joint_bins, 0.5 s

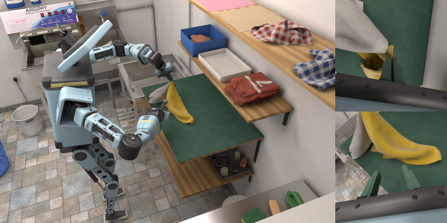R joints 74 55 -85 113 -119 26 17, 487 -124 987, 48 66 -57, 77 -63 -8, 50. L joints 96 23 -86 84 63 -79 134, 599 94 1076, 47 -1 -88, 83 -32 45, 3. Torso joints 512. Base. Camera 154 -1411 2092, 20 75 -64, 95 -30 -5

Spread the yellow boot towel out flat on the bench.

83 136 142 122 89 45 116 116 128 128 128 128 128 128 128 0 128 128 128 128
